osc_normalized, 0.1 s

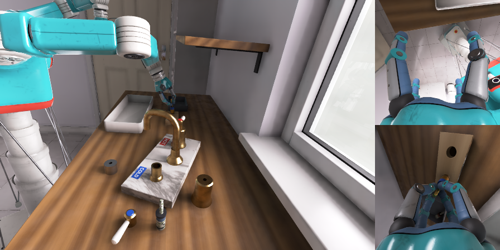R 574 -304 84, 39 -25 -88, -15 93 -33, 4, tips 0 -8 123, 10 0 123, 0 9 123, -7 0 123. L 413 74 298, 0 0 -100, 0 -100 0, 126, tips 0 73 123, 73 0 123, 0 -73 123, -73 0 123. Base. Camera 46 -966 379, 63 64 -44, 74 -67 9

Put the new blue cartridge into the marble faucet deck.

[0.001, -0.002, 0.091, 0.000, 0.000, 0.000, 1.00, 0.000, 0.000, 0.000, 0.000, 0.000, 0.000, 0.000, 0.000, 0.000, 0.000, 0.000, 0.000, 0.000, 0.000, 0.000, 0.000, 0.000, 0.000, -1.00, 0.000, 0.000, 0.000, 0.000, 0.000, 0.000, 0.000, 0.000, 0.000, 0.000, 0.000, 0.000, 0.000, 0.000, 0.000]
